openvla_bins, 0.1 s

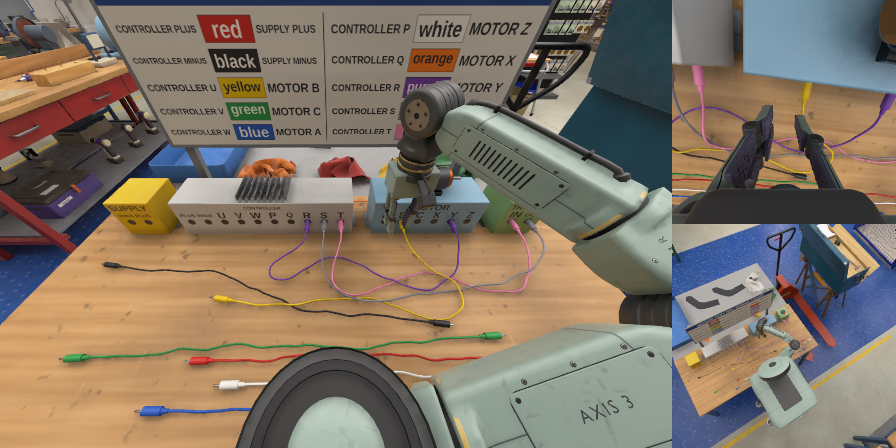R 143 -6 519, 0 67 74, 99 -10 9, 28. Base. Head 0 46. Camera 477, 0 -69 -72

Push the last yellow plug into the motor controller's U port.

112 132 121 127 119 118 59 128 128 128 128 128
